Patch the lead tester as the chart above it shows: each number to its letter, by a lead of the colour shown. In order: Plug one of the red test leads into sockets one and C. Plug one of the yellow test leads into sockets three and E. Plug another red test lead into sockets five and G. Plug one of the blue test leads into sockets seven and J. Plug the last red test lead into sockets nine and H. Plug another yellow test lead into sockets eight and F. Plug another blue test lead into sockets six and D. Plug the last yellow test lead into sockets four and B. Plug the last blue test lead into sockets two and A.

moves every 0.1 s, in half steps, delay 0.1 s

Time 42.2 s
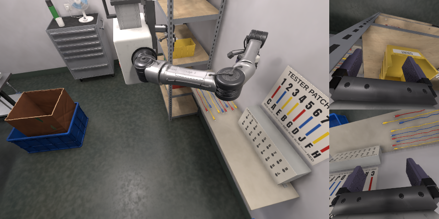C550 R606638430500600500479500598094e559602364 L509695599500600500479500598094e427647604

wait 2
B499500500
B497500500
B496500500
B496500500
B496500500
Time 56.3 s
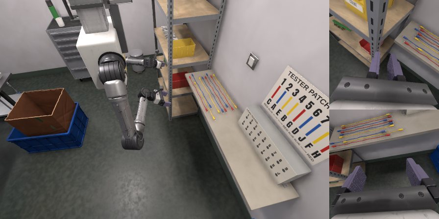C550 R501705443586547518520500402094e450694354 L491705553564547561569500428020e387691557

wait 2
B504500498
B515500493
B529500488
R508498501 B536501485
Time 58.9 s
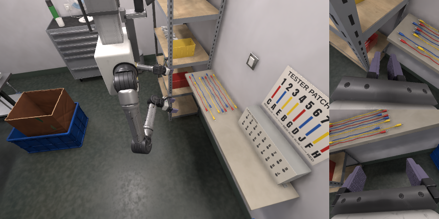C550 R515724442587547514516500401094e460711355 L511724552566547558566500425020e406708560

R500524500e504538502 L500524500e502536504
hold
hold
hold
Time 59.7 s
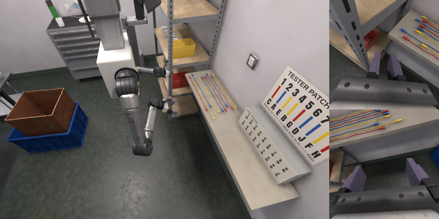C550 R515729442587547514516500401094e461718356 L511729552566547558566500425020e407715561

R570500514500518500460 L549500508500486500500
R588500514500528500460 L562502515500478500500
R596500509500536500460 L565502519500472500500
R593502503500540500460 L561502519500468500500
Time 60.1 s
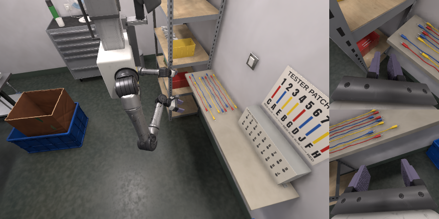C550 R531730445588547499499500400068e467722366 L522730555558547567576500435020e418720555

R586502498500542500460 L552502518500464500500
R580502497500546500467 L548502517500462500500
R576500495500548500500 L546502515500462500500
R570500496500548500500 L542502513500462500500
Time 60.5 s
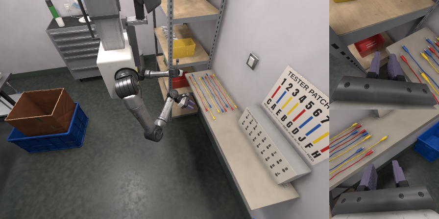C550 R550730444583547470466500406033e475724384 L533730559537547580591500458020e437725545

R562502499500550500500 L541502507500460500500
R557502504500550498500 L541502503500460500500
R555500510500546498500e534480601 L542502501500462500500
R554500516500542500500e523476612 L546502497500466500500
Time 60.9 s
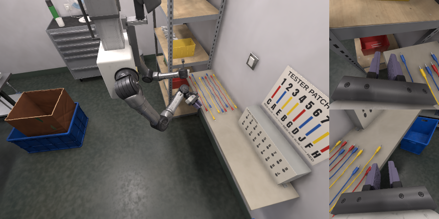C550 R564730444567547442434500425022e485722403 L543731561512547587599500486020e455724535

R553506524500540500500e529464611 L547508493500470500500
R552514528500534500500e545450595 L549516490500472500500
R543528525500526500500 L541532491500478500500
R532542518500518500500 L529544493500486500500
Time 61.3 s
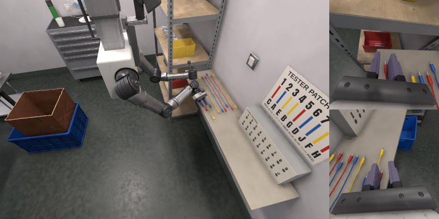C550 R575733450548547426416500446022e492714426 L553733559492547588600500509020e474718527

R513544511500510500500e529472525 L511542495
R502534504 L502528498498498500500
R500518500 L500516498
hold
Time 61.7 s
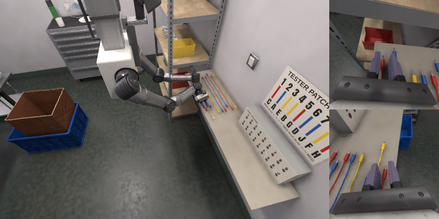C550 R578741451542546422412500452022e499708433 L556741558487547587599500514020e480714523

hold
hold
R506514501502500502500 L500512502
R512526503502502502500 L502524504
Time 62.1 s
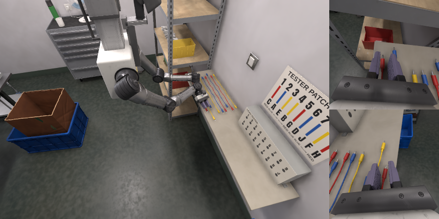C550 R578741452543547423412500452022e499708433 L556741558488547587599500514020e480714523

R508522503 L502528504
R504514502 L502524502500502498500
R500510498 L500520500
R498506498 L500514498
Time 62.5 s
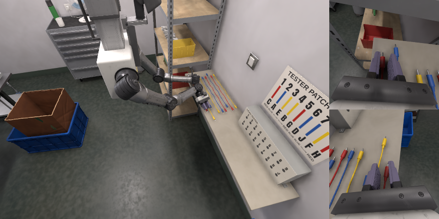C550 R580745452542547422412500453022e501705436 L556747559488547587599500513020e481714523

L500508500500500500500
R498500498
hold
R498502498
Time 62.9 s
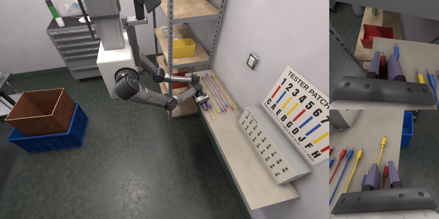C550 R580746452542548423412500453022e500705435 L556747559488546588599500514021e481713523

R500510498
R500516498
R500512500
hold
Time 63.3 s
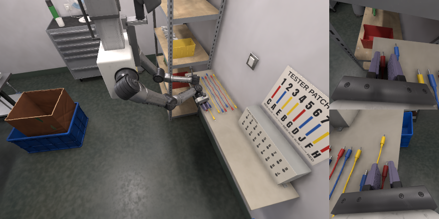C550 R580747452542547422412500453022e501705436 L556747559488546588599500514021e481713523

hold
L500508500498500500479
hold
hold
hold
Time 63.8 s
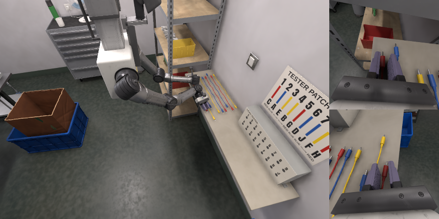C550 R580747452542547422412500453022e501704436 L557747559488546588599500514018e481713523

hold
hold
R500510500502500500478
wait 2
R500510500502498502500
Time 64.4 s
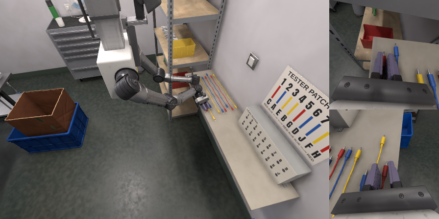C550 R580747452542546422412500453022e501704436 L557747559488546588599500514011e482713523

hold
hold
R496508496 L496506500
R494498497 L494496499
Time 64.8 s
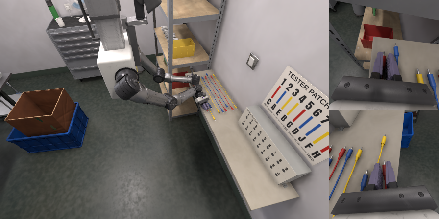C550 R580747452542547422412500452011e501704436 L557747559488546588599500514011e481713523

R491482495 L492480499500502500500
R493452495500494500500 L495450494500510500500
R495428493500488500500 L503426488500518500500
R494420479500480500500 L507416469500530500500
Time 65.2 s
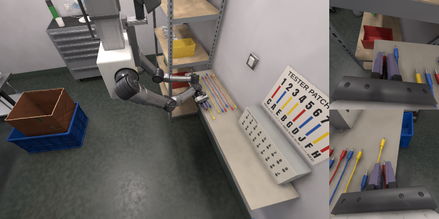C550 R579742451543548424413500451011e499708433 L556742558491547588599500510011e479715524

R492420465498474498500 L508420445502542500500
R490434449498470498500 L509434418502550500500
R491448443500466500500 L511448402500554500500
R491458439500464500500 L511458390500554500500
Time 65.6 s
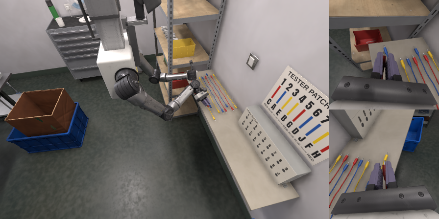C550 R577726445557548433424500435011e494716418 L557725547517547587598500481011e471719525

R489462439498462498500 L509464384500552500500
R485466439498464498500 L502468381500550500500
R481466440500468500500 L496468382500546500500
R477466440500472500500 L489468389500538500500
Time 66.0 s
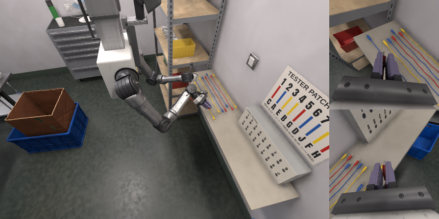C550 R574717431573547451444500417011e488721397 L559716522549547573583500444011e467722522

R475468442500476500500 L484472397500532500500
R481478454500484500500 L483478423500522500500
R486486469500492500500 L487486455500512500500
R494494487 L494494483
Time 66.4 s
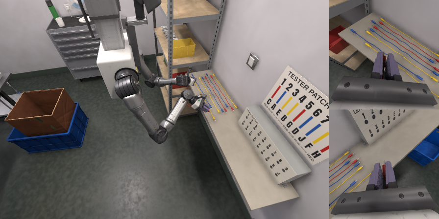C550 R569710419581548465460500408011e483721379 L556710500565547559567500426011e465723516

L500498496
R500500500500500500500
hold
B500500499
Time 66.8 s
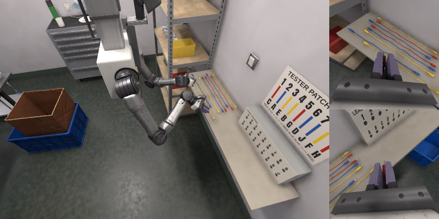C550 R568709418581548466461500408011e482721377 L555709498566547558566500425011e465723515

B506501492
L500500500 B517501479
B530501464
B542503451
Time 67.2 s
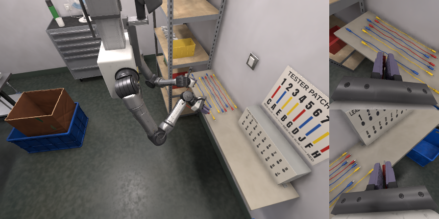C550 R569710415580548464459500409011e483721376 L558710495568547556564500423011e470723515

B550506440
B555509433
B558512429
B557514429
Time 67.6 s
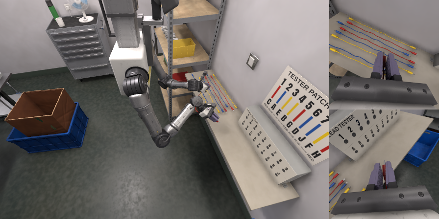C550 R581710396573548451444500417011e488721373 L584709477577547544550500413011e500723512

R502500500 B554517432
B547518439
B538517449
L496502500500502500500 B528514461
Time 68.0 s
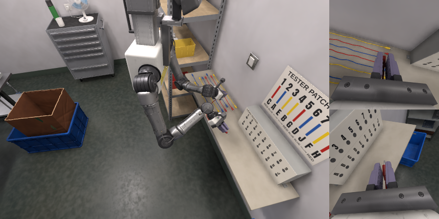C550 R590709375561548437428501431011e494721372 L609709454584547527531500405011e534723506

B517509475
B507504490
hold
hold
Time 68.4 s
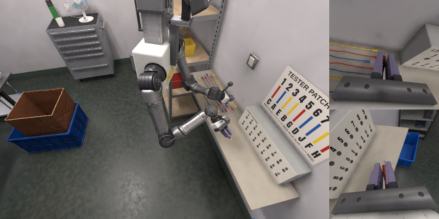C550 R591709368556548432422500437011e495721373 L617709445586547520522500402011e546723504

hold
hold
hold
hold
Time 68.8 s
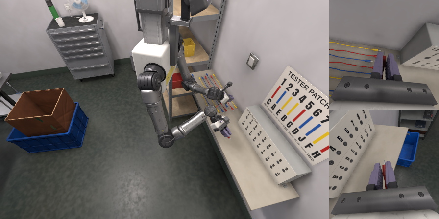C550 R591710369556548432423500437011e495721373 L617709446586547520522500403011e546723504

hold
R511488489497502488500 L500500496
R524472477491504473500 L497500492
R539448469485502453500 L494498487
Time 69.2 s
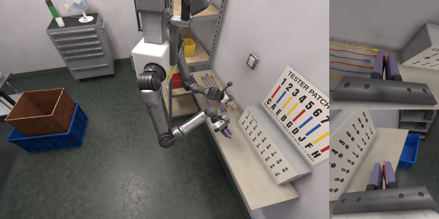C550 R592708367558543430422504438011e495720373 L616709445586547520522500403011e546723503

R547428470479498438500 L492498483
R548414480474490433500 L494500481
R546410497472480435500 L494500481
R542412517469470439500 L494500481
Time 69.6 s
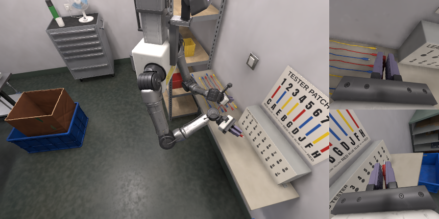C550 R602692362571502429432527432011e497719370 L615709442586547520522500403011e545722501

R540418536468460445500 L494500481
R539432558465450458500 L496500480
R539450572464444470500 L496500480
R538478586464438486500 L498498480
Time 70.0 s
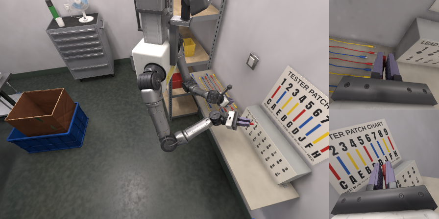C550 R611675371582459459468527409011e499715363 L614709437586547520522500403011e545721497

R539508590464436502500e518456446 L498498480500502500500
R540544584464440522500 L500500480
R539572572468446538500 L500500480
R532594553473458549500e526440445 L500498480
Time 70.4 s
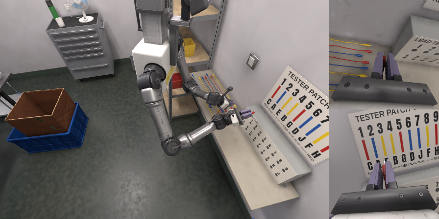C550 R620680390592462509511502401011e503706353 L614709433586547519522500402011e545720494

R526606533478470555500e540412431 L500498482
R519612508481482559500e552390430 L502500482
R513618488483492562500e560382443 L504500481
R507624473483502566500e566384460 L504498483
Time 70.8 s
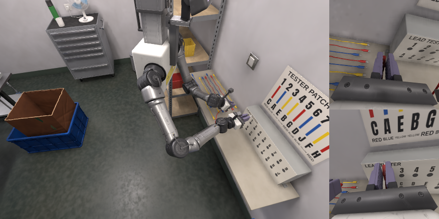C550 R625703395595503531531497405011e511690341 L614709429586547519522500402011e546719490

R501626458486512568500e572388480 L506498483
R504614451488514556500 L506500481
R524590461493510531500 L506500481
R532566482 L505500487
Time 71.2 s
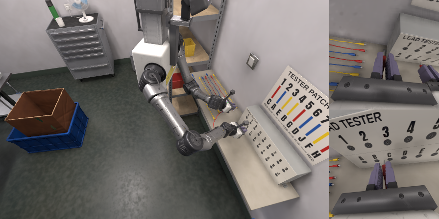C550 R627728386587545523525500403011e525669337 L615709424586547519522500402011e547717487

R526544497 L505500493
R514524502 L503500494
R506508501
hold
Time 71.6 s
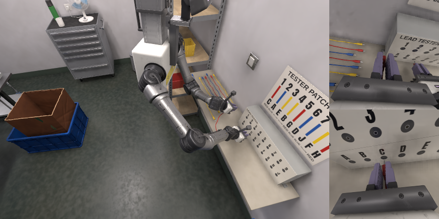C550 R632736385586547522524500403011e529674342 L616709423586547519522500402011e548716485

hold
hold
hold
hold
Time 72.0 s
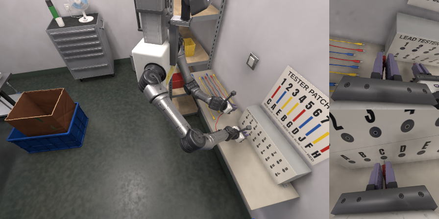C550 R632736385586547522524500403011e529674342 L616709423586547519521500402011e547716485

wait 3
R506500503498500500500
R513502505498502502500
R517500504
R516500502
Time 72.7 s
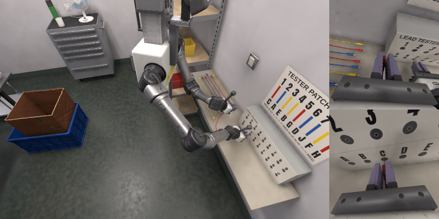C550 R634736386586547521524500403011e531674343 L616709423586547519521500402011e547716485

R517498504
R521496508
R527492509
R527490509
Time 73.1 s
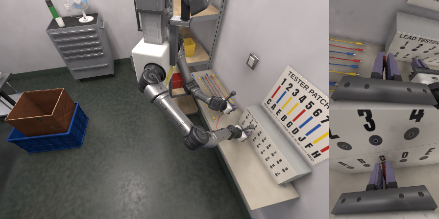C550 R637736386585548520523500403011e534673346 L615709423586547519521500402011e547716485

R525488509
R521490508
R511492505
R506494503
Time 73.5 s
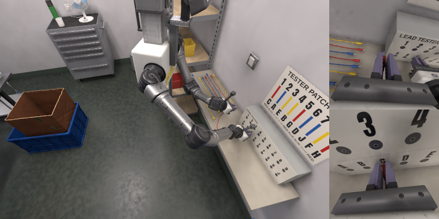C550 R638736387585549520523500403011e536672347 L615709423586547519521500402011e547716485

hold
hold
hold
R502498500500500500500
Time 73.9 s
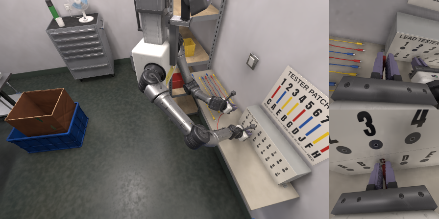C550 R638736387585549520523500403011e535672346 L616709423586547519521500402011e548716485

hold
hold
hold
R500500500500500500500
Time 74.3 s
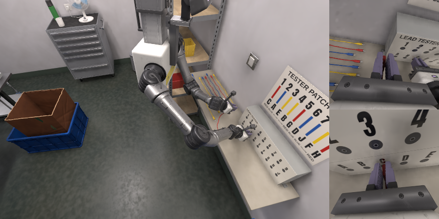C550 R638736387585549520523500403011e535672346 L616709423586547519521500402011e547716485

hold
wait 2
R500500500500500500510
R500500500500500500509
hold
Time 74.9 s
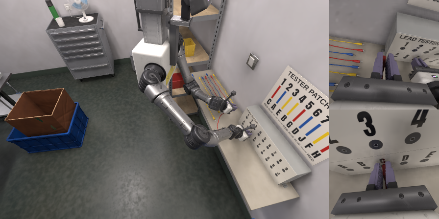C550 R638736387585549520523500403011e535672346 L616709423586547519521500402011e547716485

hold
R498496500
R492484499500498498500
R482468498502498496500
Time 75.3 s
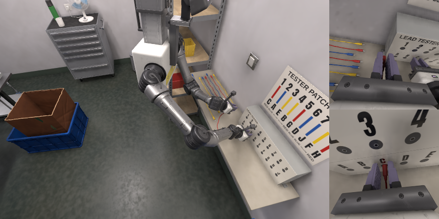C550 R638736387585549520523500403020e535672346 L616709423586547519521500402011e547716485

R469440495
R462418488500502500500
R467404476498508500500
R467408458500516500500
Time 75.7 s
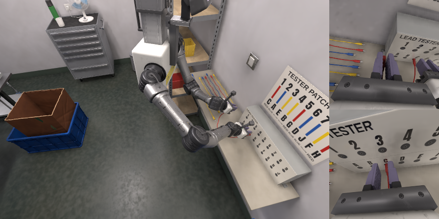C550 R632724386586547520523500403020e531663338 L616709423586547519521500402011e547716485

R461438424500534500500
R451470391500552500500 L501500494
R444490378500560500500 L509504473500502500500
R437496376500560500500 L522510449e529472471
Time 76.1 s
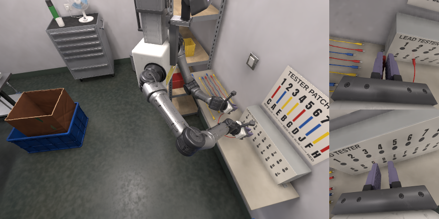C550 R623710370588547499499499400020e521652329 L616709422586547519521500402011e548716485

R430498381500556500500 L541524433500504500500e544458461
R427500394500550500500 L551534432e535454454
R438502421500538500500 L540534459
R458502450500524500500 L525528489
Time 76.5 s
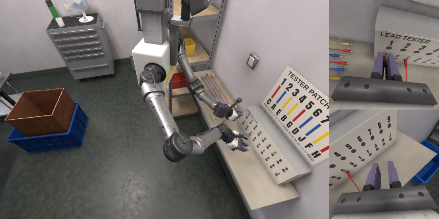C550 R608709345580547463459500409020e508652323 L624714409587546518520500402011e554708476

R480502480 L512518503
hold
R500500498
hold
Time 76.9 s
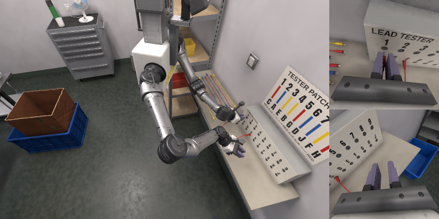C550 R602709338576547455449500414020e504652321 L627717408587547517519500402011e556706475

hold
hold
L508500501
L517498504
